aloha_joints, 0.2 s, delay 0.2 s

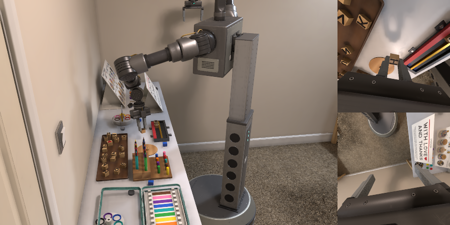R joints 168 45 -130 125 -84 52 -149, 343 -352 1389, 0 0 -100, 84 54 0, 110. L joints 75 39 -117 103 -67 -13 -58, 380 326 858, -18 11 -98, -53 -85 0, 24. Torso joints 876. Base. Camera -449 1698 1706, 39 -82 -42, -90 -43 -1
[1.305, 0.684, -2.049, 1.805, -1.165, -0.233, -1.013, 0.22, 2.932, 0.785, -2.269, 2.175, -1.466, 0.915, -2.609, 1.00, 0.876, 0.000, 0.000, 0.000]

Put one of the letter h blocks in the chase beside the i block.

[1.277, 0.434, -2.046, 1.854, -1.246, -0.304, -0.979, 0.00, 2.932, 0.786, -2.270, 2.174, -1.467, 0.915, -2.611, 1.00, 0.876, 0.000, 0.000, 0.000]
